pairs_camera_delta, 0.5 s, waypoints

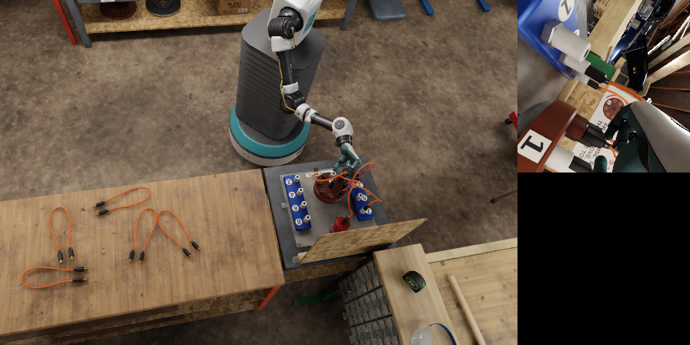R 345 21 1586, -51 82 -27, 86 49 -15, 12, tips 17 28 107, 17 67 108, 6 43 77, -10 40 66, -22 39 59. Base. Camera 2387, 10 -45 -89

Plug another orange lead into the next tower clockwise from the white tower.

position x=+0 y=-1 z=-4 rotation rx=-0.1 ry=+0.1 rz=+0.1 grip=-9 thumb thumb_x=+0 thumb_y=+4 thumb_z=+0 index index_x=+1 index_y=-9 index_z=+0 middle middle_x=+0 middle_y=+1 middle_z=-2 ring ring_x=+0 ring_y=+0 ring_z=+0 little little_x=+0 little_y=+0 little_z=+0 | base forward=+0 left=+0 turn_left=+0.0
